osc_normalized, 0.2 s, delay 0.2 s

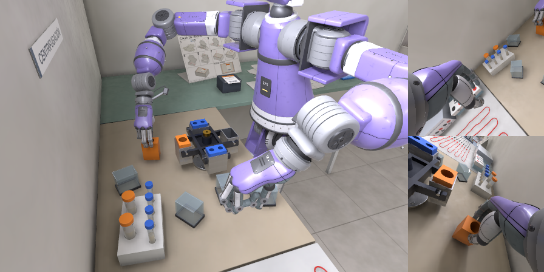R 456 -173 86, 0 0 -100, 54 84 0, 36, tips 15 22 124, 24 72 125, 6 73 125, -10 40 64. L 467 370 252, 0 0 -100, -86 50 0, 33, tips 15 -22 124, 24 -70 125, 6 -71 125, -10 -41 66. Base. Camera 733 610 657, -46 -68 -56, -83 56 0

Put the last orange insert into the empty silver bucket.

[-0.112, 0.069, 0.259, -0.004, -0.012, 0.212, 0.58, 0.000, 0.000, 0.000, 0.000, 0.000, 0.000, -0.005, -0.009, -0.003, 0.000, 0.000, -0.010, 0.000, 0.000, 0.000, 0.000, 0.000, 0.000, 0.30, 0.000, 0.000, 0.000, 0.000, 0.000, 0.000, 0.000, 0.000, 0.000, 0.000, 0.000, 0.000, 0.000, 0.000, 0.000]
